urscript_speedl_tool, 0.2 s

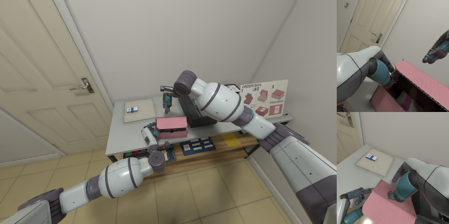R -17 478 515, -21 97 -15, -22 10 97, 19, tips 21 30 153, 23 86 154, 9 54 92. L -85 590 470, 28 34 90, 87 31 -38, 0, tips 23 -42 153, 24 -68 156, 9 -55 86. Base. Head 0 45. Camera 699, 0 70 71, 100 0 0

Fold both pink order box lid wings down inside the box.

speedl(in_tool([0.007, 0.007, 0.004, 0.01, -0.02, 0.02]), a=5) # right
rq_move(213) # right
set_thumb([0.000, 0.000, 0.000]) # right
set_index([0.000, 0.000, 0.000]) # right
set_middle([0.000, 0.000, 0.000]) # right
speedl(in_tool([0.000, 0.000, 0.000, 0.00, 0.00, 0.00]), a=5) # left
rq_move(255) # left
set_thumb([0.000, 0.000, 0.000]) # left
set_index([0.000, 0.000, 0.000]) # left
set_middle([0.000, 0.000, 0.000]) # left
set_base([0.000, 0.000, 0.00])
set_head([0.00, 0.00])
